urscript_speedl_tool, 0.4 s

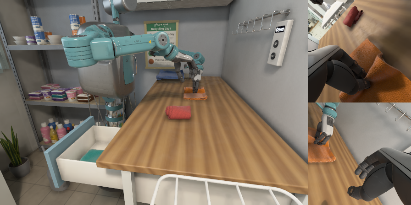R 150 155 727, 25 96 11, 88 -27 39, 31, tips 15 24 124, 21 70 125, 4 70 125. L 261 300 988, 0 100 0, 19 0 98, 2, tips 16 -32 125, 22 -49 125, 6 -49 125. Base. Camera 1163, -1 36 93, 100 2 0

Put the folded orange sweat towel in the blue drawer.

speedl(in_tool([0.000, 0.000, 0.000, 0.00, 0.00, 0.00]), a=5) # right
rq_move(174) # right
set_thumb([0.000, 0.000, 0.000]) # right
set_index([0.000, 0.000, 0.000]) # right
set_middle([0.000, 0.000, 0.000]) # right
speedl(in_tool([0.002, 0.002, -0.055, 0.00, 0.02, -0.02]), a=5) # left
rq_move(255) # left
set_thumb([0.000, 0.000, 0.000]) # left
set_index([0.000, 0.000, 0.000]) # left
set_middle([0.000, 0.000, 0.000]) # left
set_base([0.000, 0.000, 0.000])
